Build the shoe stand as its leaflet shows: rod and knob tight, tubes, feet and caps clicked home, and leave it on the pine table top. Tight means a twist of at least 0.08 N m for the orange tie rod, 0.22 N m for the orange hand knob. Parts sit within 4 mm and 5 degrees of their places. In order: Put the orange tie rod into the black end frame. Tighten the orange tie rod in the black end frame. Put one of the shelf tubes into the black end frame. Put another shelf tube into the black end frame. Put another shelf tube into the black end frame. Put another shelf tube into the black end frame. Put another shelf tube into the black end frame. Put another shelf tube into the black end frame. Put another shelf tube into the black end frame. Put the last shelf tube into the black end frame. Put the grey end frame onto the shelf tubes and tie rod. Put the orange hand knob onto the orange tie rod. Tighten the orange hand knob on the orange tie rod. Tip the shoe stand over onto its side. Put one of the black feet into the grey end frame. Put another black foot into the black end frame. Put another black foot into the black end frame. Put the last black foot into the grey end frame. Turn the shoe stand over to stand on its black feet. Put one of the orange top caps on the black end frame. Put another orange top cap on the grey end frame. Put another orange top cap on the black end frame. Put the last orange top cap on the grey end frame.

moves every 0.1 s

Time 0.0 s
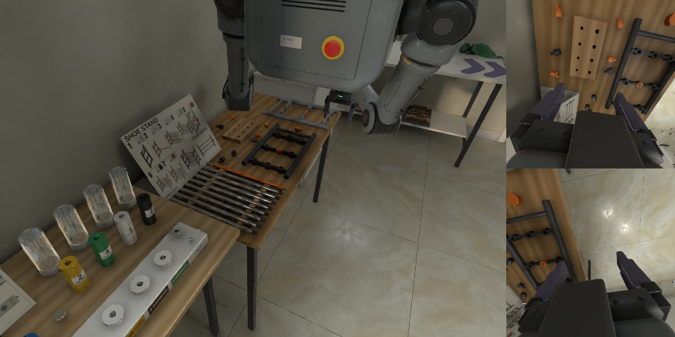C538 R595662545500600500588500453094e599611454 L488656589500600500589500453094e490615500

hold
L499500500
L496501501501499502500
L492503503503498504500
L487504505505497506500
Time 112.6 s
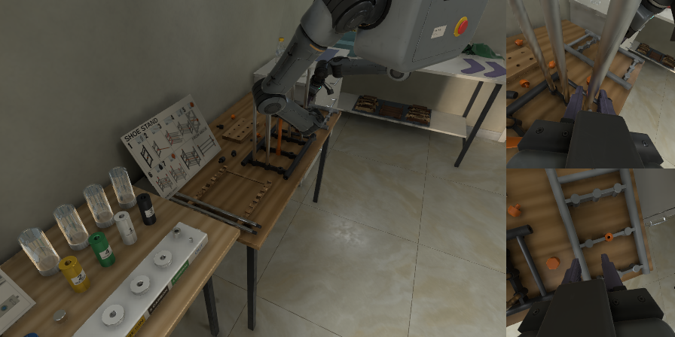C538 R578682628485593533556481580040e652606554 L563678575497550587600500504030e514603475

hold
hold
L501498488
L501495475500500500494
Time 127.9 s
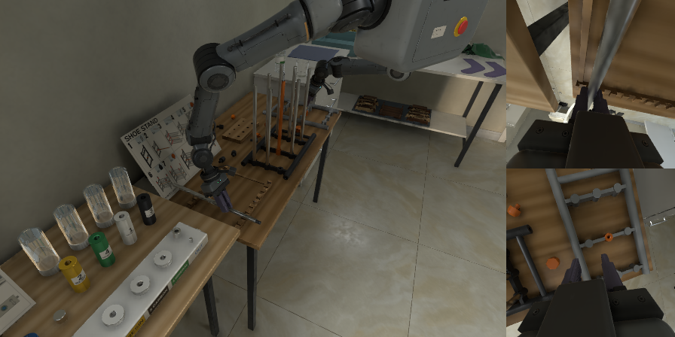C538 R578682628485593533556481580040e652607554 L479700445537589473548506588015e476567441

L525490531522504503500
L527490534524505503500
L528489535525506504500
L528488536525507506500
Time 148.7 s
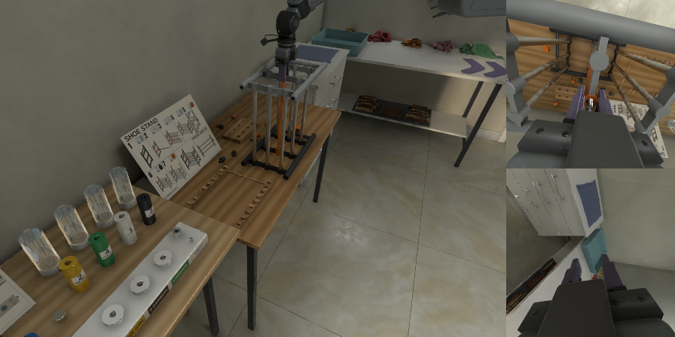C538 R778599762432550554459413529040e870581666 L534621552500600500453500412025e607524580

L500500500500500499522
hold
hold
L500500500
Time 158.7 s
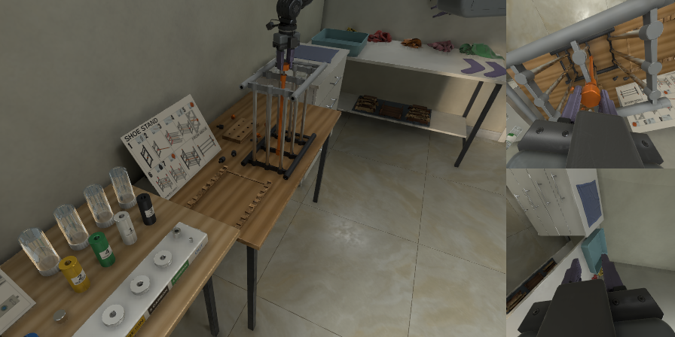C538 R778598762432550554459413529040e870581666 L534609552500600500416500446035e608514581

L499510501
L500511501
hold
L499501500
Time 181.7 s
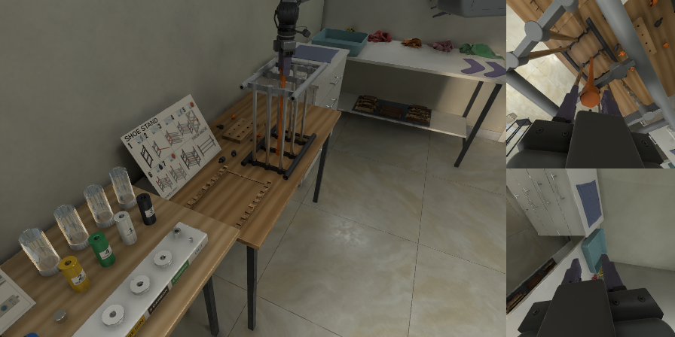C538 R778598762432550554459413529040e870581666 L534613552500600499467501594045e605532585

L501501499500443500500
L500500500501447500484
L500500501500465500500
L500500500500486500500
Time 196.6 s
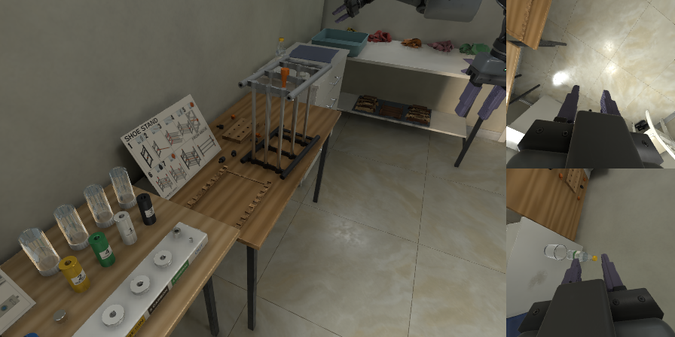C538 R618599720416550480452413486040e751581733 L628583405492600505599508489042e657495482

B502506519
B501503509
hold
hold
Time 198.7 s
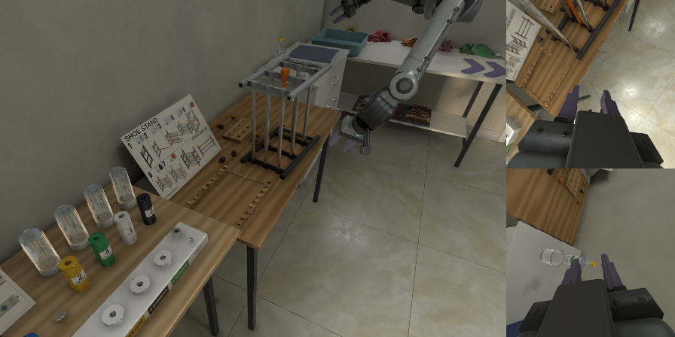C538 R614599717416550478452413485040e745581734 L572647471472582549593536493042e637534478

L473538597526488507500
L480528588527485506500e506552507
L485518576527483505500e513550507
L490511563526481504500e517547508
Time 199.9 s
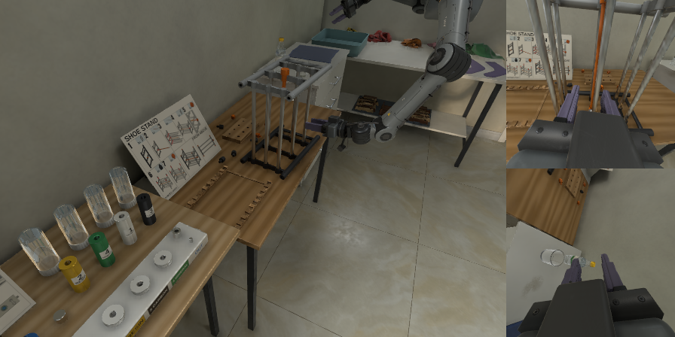C538 R615598717416550478452413485040e745581733 L560658528419513557558509581042e655581488

L500498498503496501500
hold
hold
L495506510503500501500
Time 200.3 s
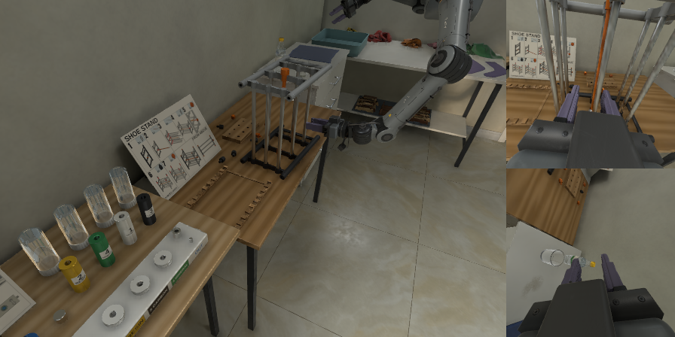C538 R614598717416550478452413485040e745581734 L560657527417511554555507583042e656582488

L491513520505500503500
L487516527507500503500
L485515527507500503500
L487510520505500502500
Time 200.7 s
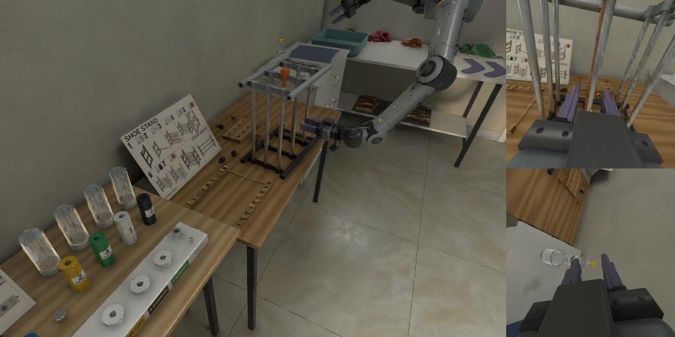C538 R615598717416550478452413485040e745581734 L555663538417502555555502583042e655596501

L492506512503500501500
hold
hold
L500500500
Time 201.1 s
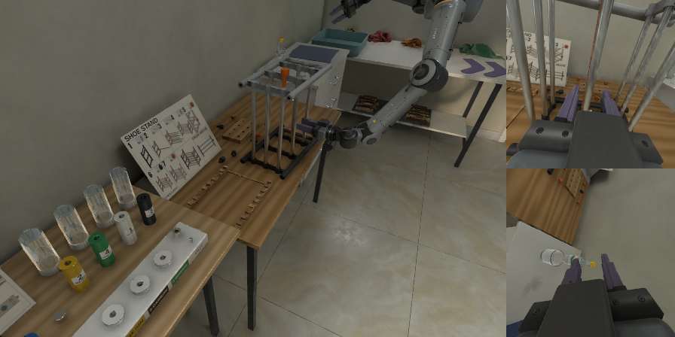C538 R614598717416550478452413485040e745581733 L553665541417500555555500583042e654599505

hold
hold
hold
hold
L489500506
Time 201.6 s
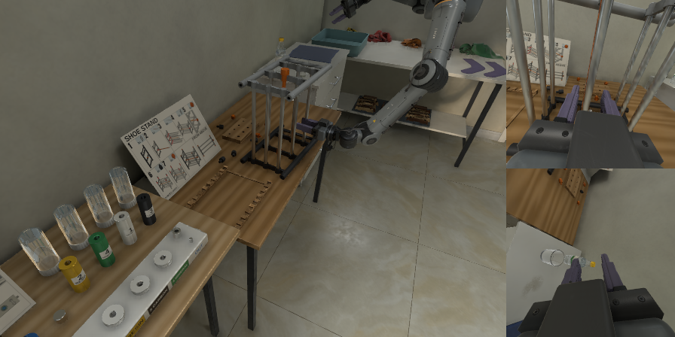C538 R614599717416550478452413485040e745581733 L553665541417500555555500583042e654599505

L476499514
L469499519
L469500519
L472500518
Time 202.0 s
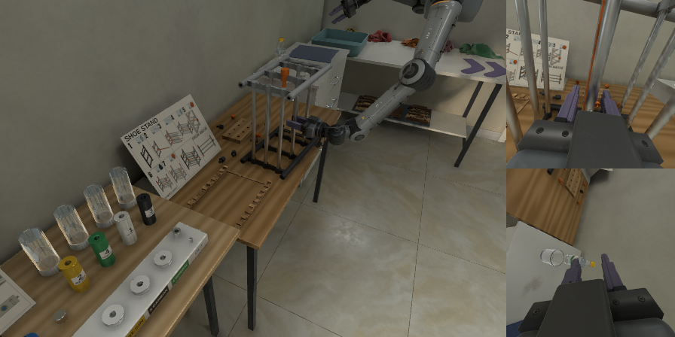C538 R614598717416550478452413485040e745581733 L543664547417500555555500583042e646601513

L474500517
L481500512
L489500507500499500460
L495501503499500500460
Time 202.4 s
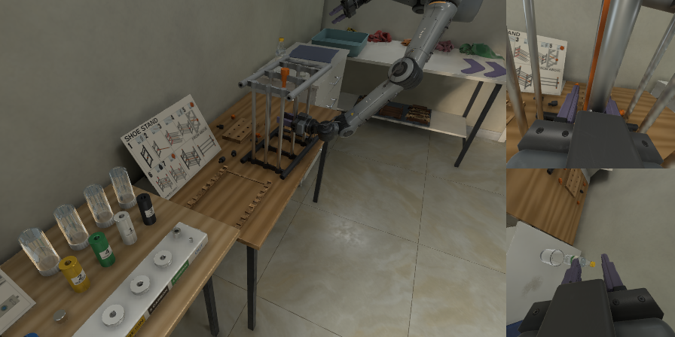C538 R614598717416550478452413485040e745581733 L533664554416500555555500584042e640602520

L498500501500500500460
hold
L499499500500500500500
L500500500500500500472
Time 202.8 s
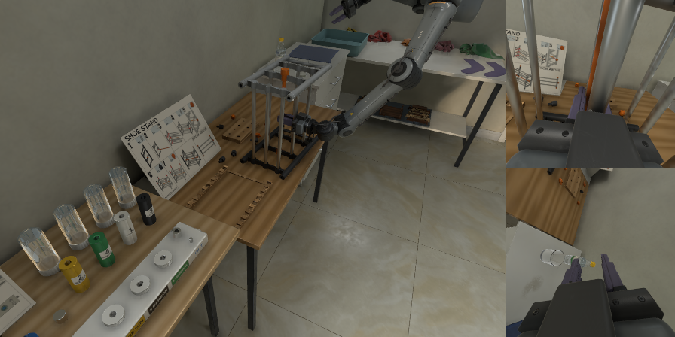C538 R615599717416550478452413485040e745581733 L532665554416500555555500584017e640602520

hold
hold
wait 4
L500487500
L499474500499500500500
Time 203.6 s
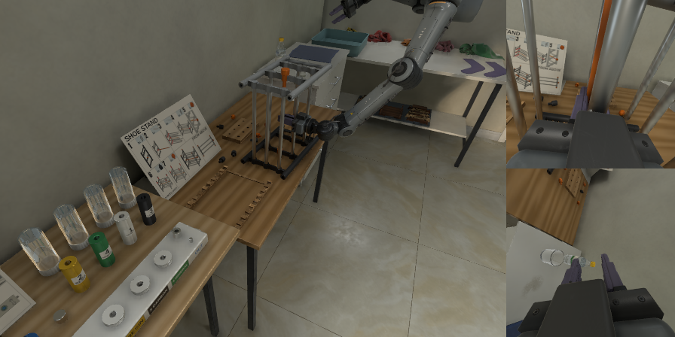C538 R615598718416550478452413485040e745581733 L533664555416501554554500584015e641601518

L497464499496501503500
L496460499494501507500
L498460501490501510500
L500462501487500511500
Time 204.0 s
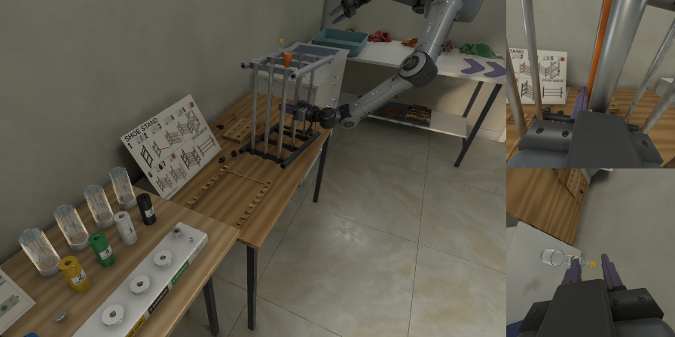C538 R615598717416550478452413485040e745581734 L533649555416502554554514583015e642591503

L499464499485500513500
L499467499485500512500
L500471499484499512500e494480486
L500476499484499512500e494483489
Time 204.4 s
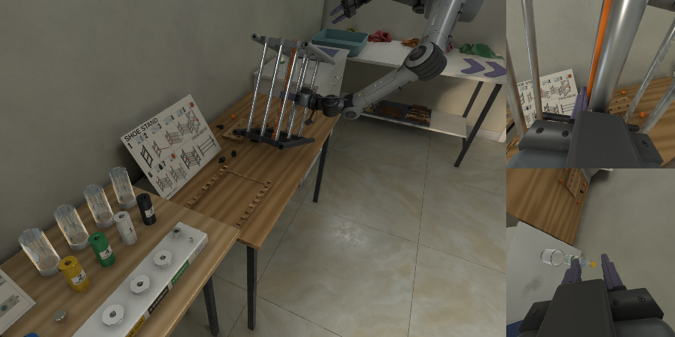C538 R615598717416550478452413485040e745581733 L533636554415502552547546575015e640581494

L500481499484499511500e496487492
L500485498484499511500e497490494
L501489498484499511500
L501494499484499511500
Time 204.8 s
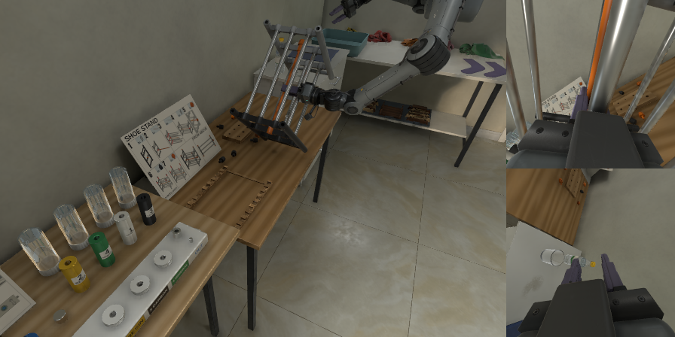C538 R615599717416550478452413485040e745581733 L534631554414501551535573558015e638576491

L501499499484498510500
L501504499484499510500
L500510499484499510500
L500514498484498510500
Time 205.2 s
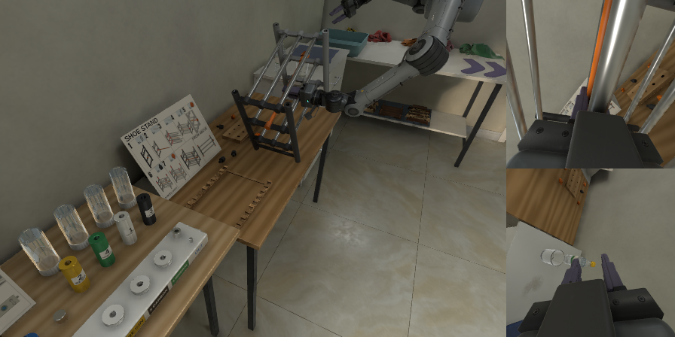C538 R615599717416550478452413485040e745581734 L535634553413501549520591535015e638578492

L501517499483498509500
L501521499484499509500
L499523499486500508500
L499525499488499507500
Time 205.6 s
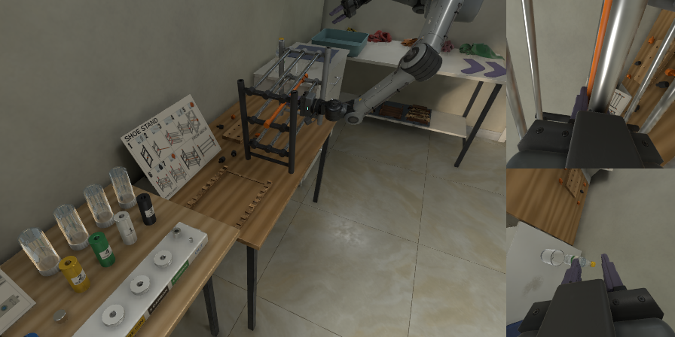C538 R615599717416550478452413485040e745581733 L535642553412500547507599512015e638585498

L499524500492499505500
L499523500496499502500
L499518499
L499512499
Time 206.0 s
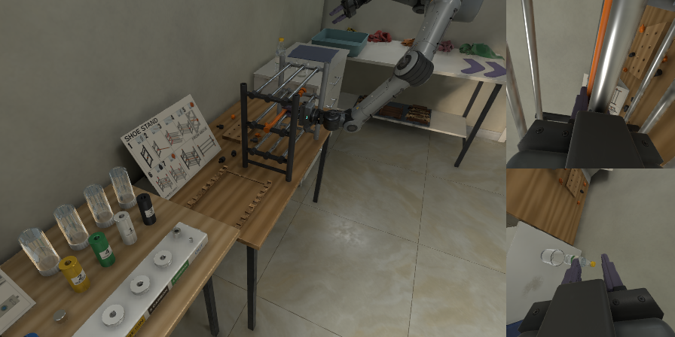C538 R615599717416550478452413485040e745581734 L535655553412501547501600500015e639593507

L499508499
L499505500
L498502499
hold
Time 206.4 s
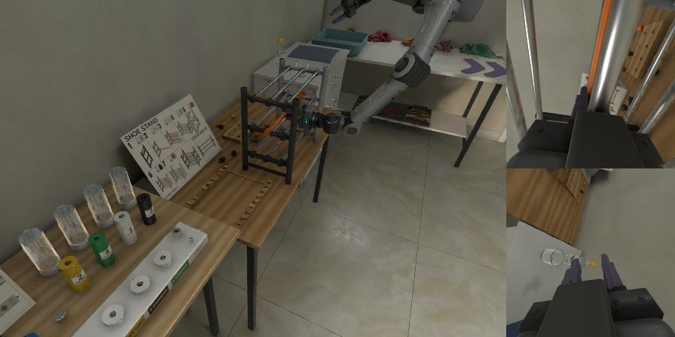C538 R615598717416550478452413485040e745581733 L535658553411500547500600500015e639596510

hold
L500500500
L500498500
hold
L499498500
L499498500501500500500
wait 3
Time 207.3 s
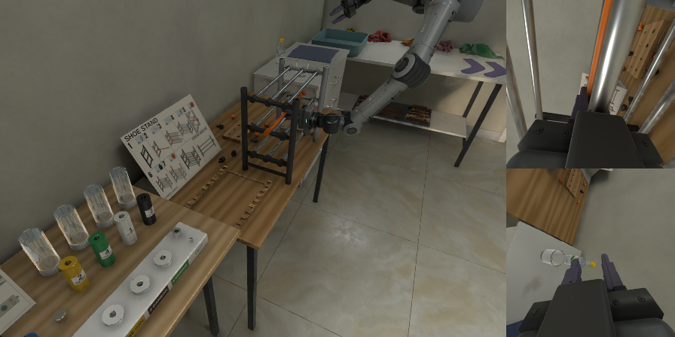C538 R615599717416550478452413485040e745581733 L535658553411500546500600500015e639596510

hold
L499498500501500500527
L499500500500500500500
L499501500499500500500
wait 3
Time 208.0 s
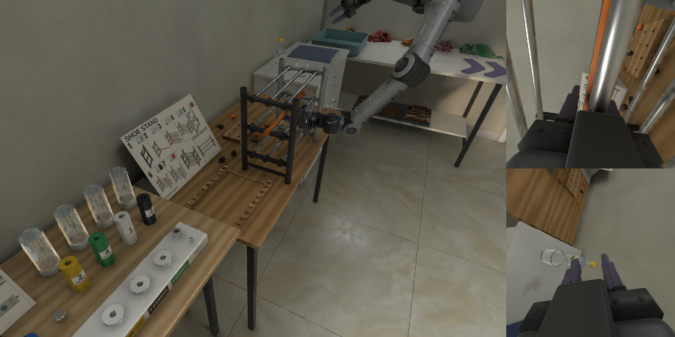C538 R615599717416550478452413485040e745581733 L535658553411500546500600500042e639596510

hold
hold
L508501496
L516501492
L523502488
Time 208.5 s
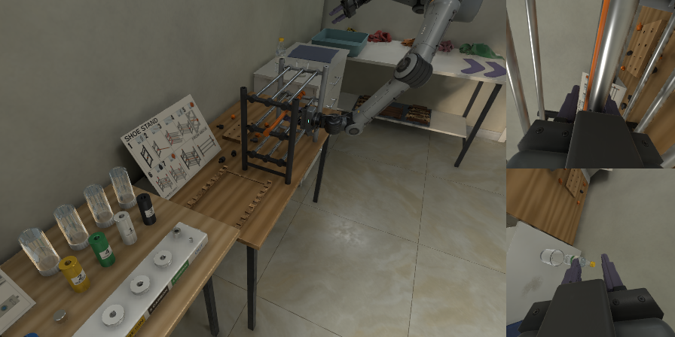C538 R614598717416550478453413485040e745581733 L537658551411500546500600500042e641595508

L526501487
L528501485
L531501484500500500494
L535500482
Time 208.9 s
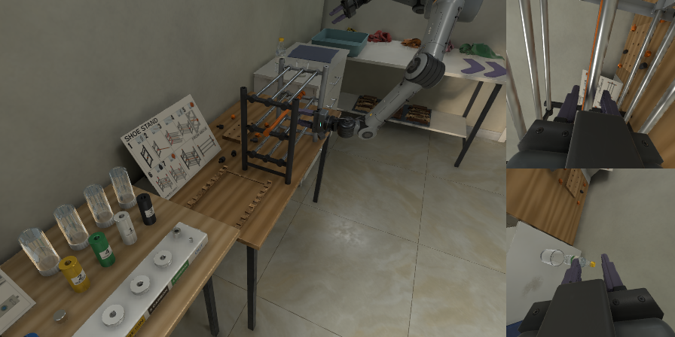C538 R614599717416550478452413485040e745581733 L551658544411501546500600499042e647592500

L539501479500501499500
L543503474500501494500
L546505470500501490500
L546506468501501486500e507467472
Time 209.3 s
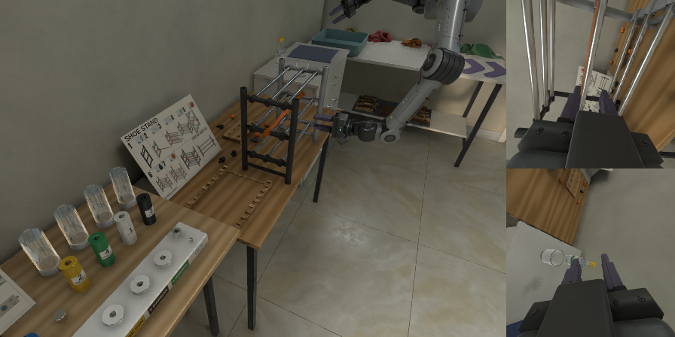C538 R614598717416550478452413485040e745581734 L570659533412508547509600499036e654584490

L545507467501500483500e502463474
L544506465501499482500e499463478
L544508464501499481500
L543508463502498480500
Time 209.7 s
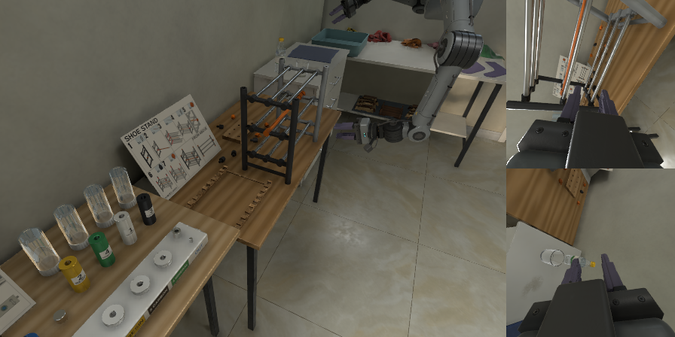C538 R615598717416550478452413485040e745581733 L590662517417532546536593501036e654567480

L542507462502497480500
L542507461501497480500
L541506460502496481500
L540505458502494481500
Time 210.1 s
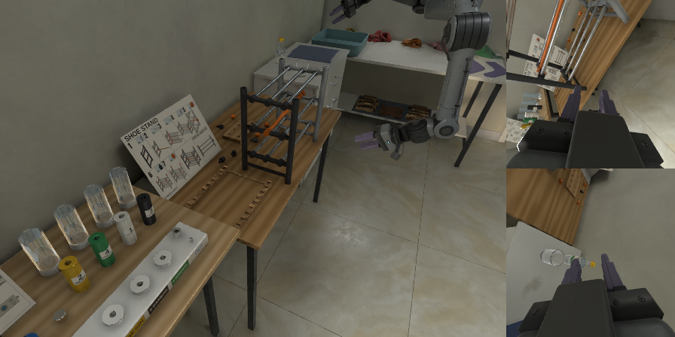C538 R614598717416550478452413485040e745581733 L608665499428554543563578506036e652554476

L540505456502493481500
L538504454503492481500
L536504453504491481500
L533506453504488480500
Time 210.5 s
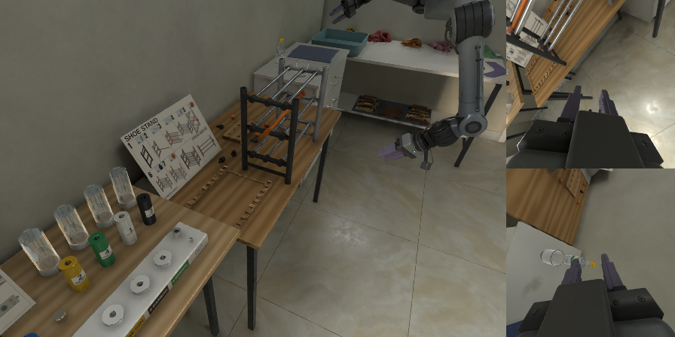C538 R614599717416550478452413485040e745581733 L625667479442572538581556518036e650548474

L530508456503486480500
L521511468502488482500
L512512482501490485500
L505508494500494492500
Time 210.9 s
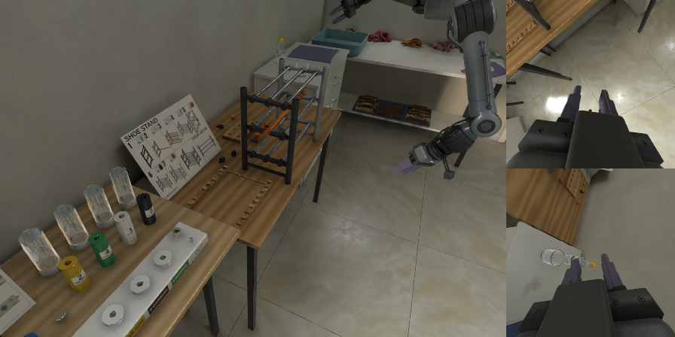C538 R615599717416550478452413485040e745581733 L635672464457585532588532535036e650547474

hold
L501500500
hold
hold
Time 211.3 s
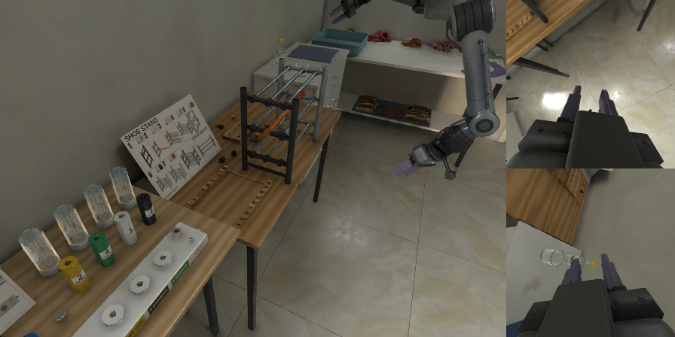C538 R614598717416550478452413485040e745581733 L635672464458585531588530536036e650547474

B500504495
B501512487
B502520478
L498499498 B503528470
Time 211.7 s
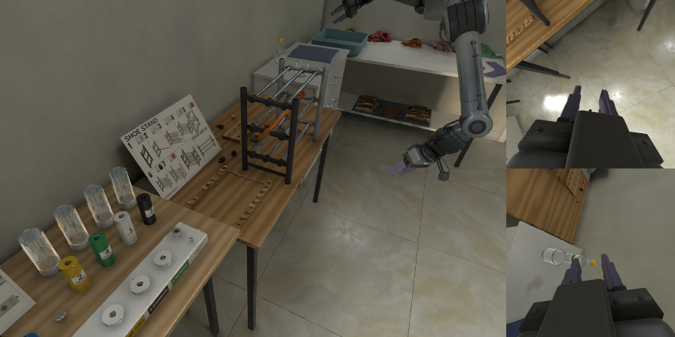C538 R616598717416550480452413486040e748581728 L630672463459585532589530534036e643547473

B504536461
B504543453
B505549446
B507554441
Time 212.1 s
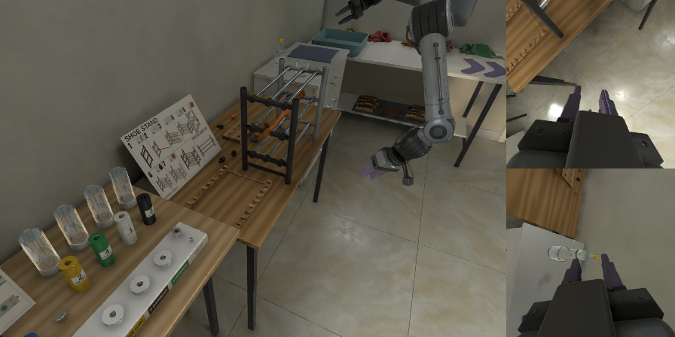C538 R623599713414550493450413493040e755581706 L599672460464585538593530520036e615547468

B508559436
B508563431
B509565428
L500500500500500499500 B509567426
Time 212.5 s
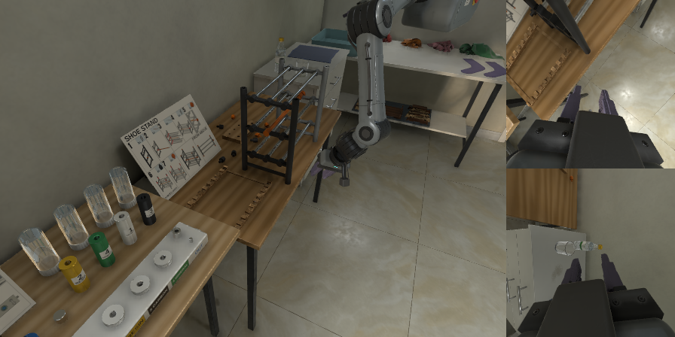C538 R631599705414550512450413504040e759581671 L555672463473586544595530500036e572547467

B509568425
B509568425
B510567426
B509565428
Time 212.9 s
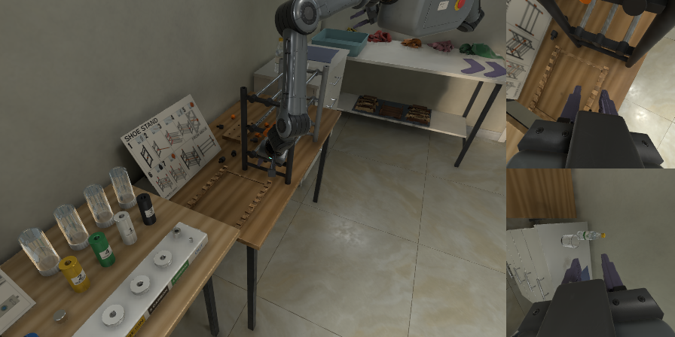C538 R638599697418550529452413514040e755581633 L513672475483586549594529481036e526547478

B508562432
B507558437
B507553442
B506547448
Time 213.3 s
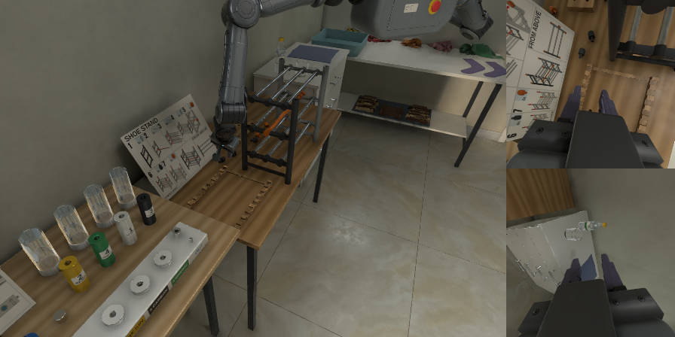C538 R643599686427550547456413524040e744581601 L471672499495586551587529460036e489547495

B505541455
B503534462
B502526470
B502518480
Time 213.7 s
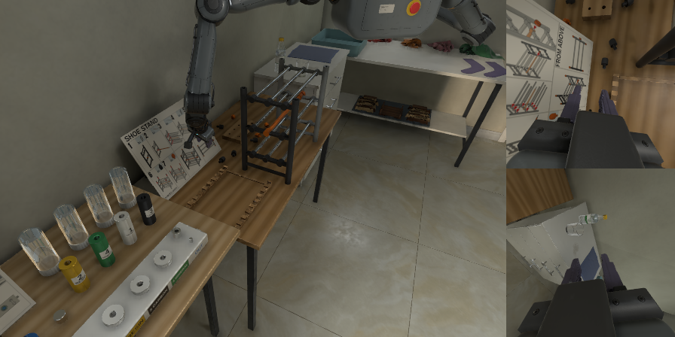C538 R645599681433550555460413529040e735581584 L453672514500586552582529450036e469546509

B501511489
hold
hold
hold
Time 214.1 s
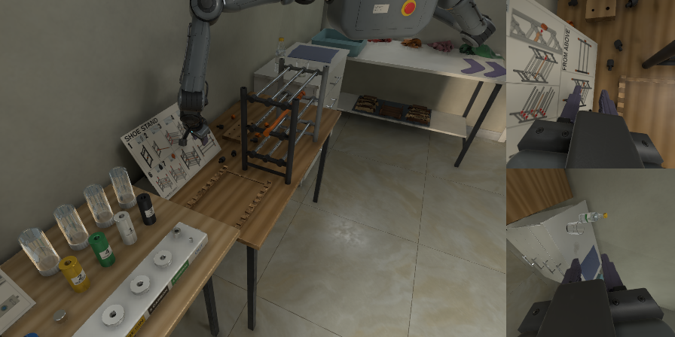C538 R645599679434550556460413530040e733581581 L449672518502586551580529448036e466546512

hold
hold
hold
hold
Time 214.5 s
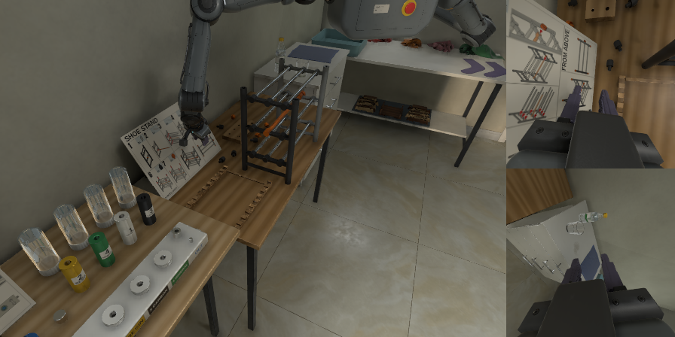C538 R645598679434550556460413530040e733581581 L449672518502586552580529448036e466546512

L503508502495497498500
L508517505490494495500
L515525513488493494500
L521529519486493495500
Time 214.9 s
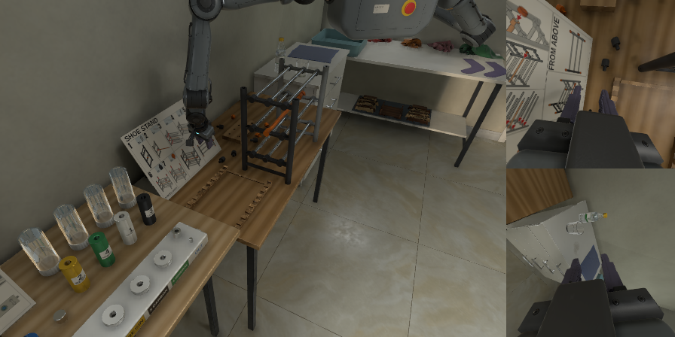C538 R645599679434550556460413530040e733581581 L454681521504592539586516452036e465545515

L525531523485494495500
L524531527486496496500
L522531527488497497500
L520529524490498498500
